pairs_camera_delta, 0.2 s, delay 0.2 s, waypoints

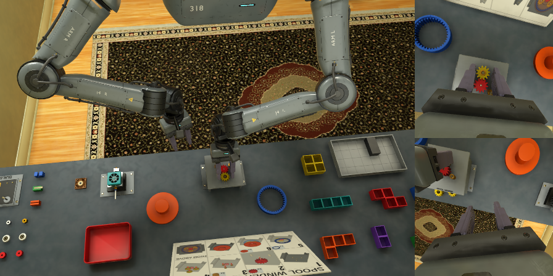R -91 17 1106, 13 67 73, -88 41 -23, 44. L 64 129 1122, 4 84 54, -99 10 -7, 38. Base. Camera 1942, 1 -45 -89

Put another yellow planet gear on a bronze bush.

R: position x=+1 y=+1 z=+0 | L: position x=+17 y=-62 z=+14 rotation rx=+4.9 ry=+0.7 rz=+1.5 grip=+7 | base forward=+0 left=+0 turn_left=+0.0
